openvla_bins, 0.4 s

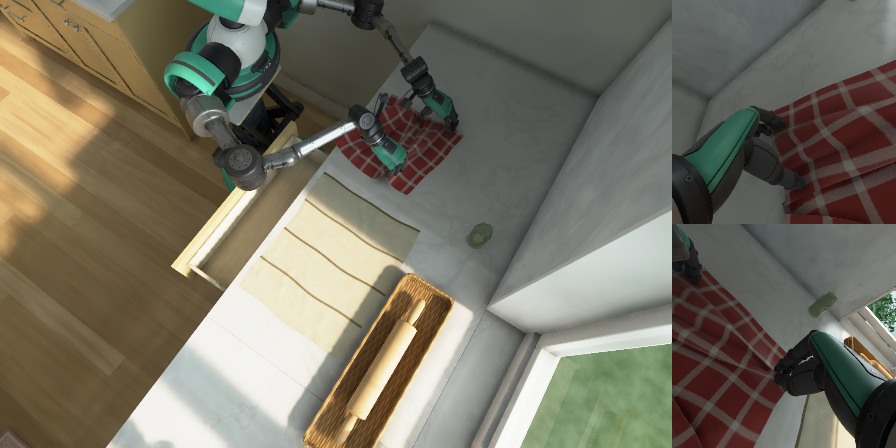R 169 -176 1245, 2 36 93, 87 45 -19, 0, tips 15 37 125, 21 51 126, 4 51 126, -13 47 122, -28 49 109. L 322 -323 1353, 3 37 93, -90 -39 18, 88, tips 15 4 125, 21 -96 126, 4 -102 125, -13 -96 122, -28 -96 106. Base. Camera 2082, -2 -36 -93

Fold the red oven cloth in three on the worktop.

128 128 128 128 128 128 0 128 128 128 128 128 128 128 128 128 128 128 128 128 128 128 128 127 127 128 128 128 174 128 125 128 128 131 128 128 131 128 128 130 128 128 129 129 128 128 128
